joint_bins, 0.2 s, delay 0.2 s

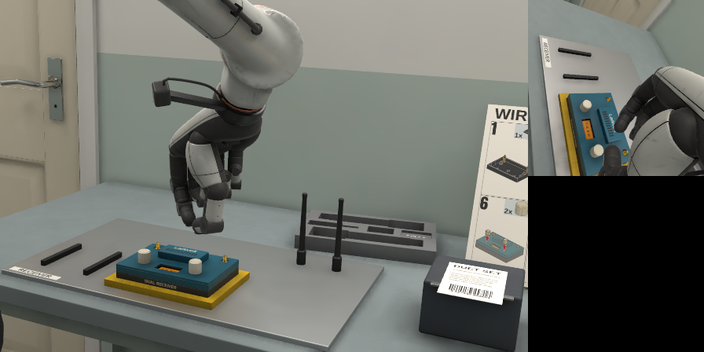R joints 24 -2 119 24 64 -106, 516 -63 105, -1 0 -100, 75 67 -1, 10, tips 25 44 156, 24 90 159, 9 62 105, -14 57 94, -30 56 85. Torso joints 371. Base. Camera -298 -369 396, 94 25 -24, 26 -96 4

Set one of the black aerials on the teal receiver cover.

128 128 128 128 128 128 173 127 113 127 129 139 127 128 128 128 128 128 128 128 128 128 128 128 128 128
